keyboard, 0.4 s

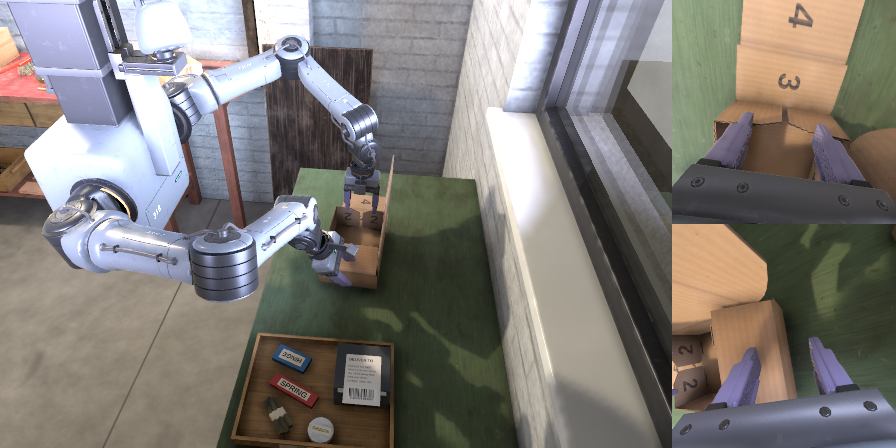R 25 900 830, 48 85 22, -17 34 -92, 58. L 72 916 1100, 0 100 -1, 98 0 -19, 70. Base. Camera 1000, 0 67 74, 100 0 0

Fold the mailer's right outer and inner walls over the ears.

R> d10 f13 w49 k9 j1
